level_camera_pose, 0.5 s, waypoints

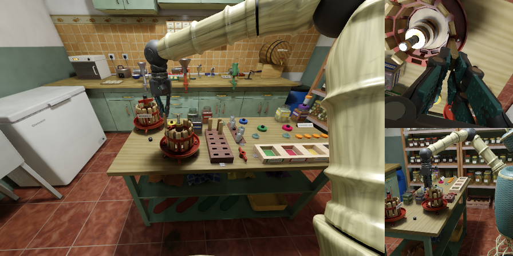R -127 259 536, 0 100 1, -100 0 -4, 9. Base. Head -9 33. Camera 488, 0 54 84, 100 0 0
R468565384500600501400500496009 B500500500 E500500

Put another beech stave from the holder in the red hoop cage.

R468580384500600501400500496000
